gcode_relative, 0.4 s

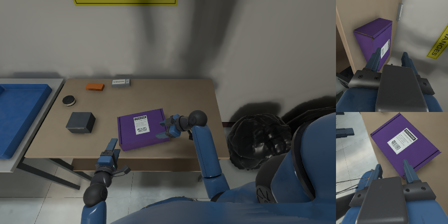R 467 -87 174, 35 62 -70, 87 -50 0, 60. L 438 136 180, 90 -27 -35, 33 -10 94, 60. Base. Camera 100 -20 848, 56 -16 -81, -27 -96 0

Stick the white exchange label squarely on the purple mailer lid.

T1 G91 G1 X-4.0 Y-5.7 Z2.3
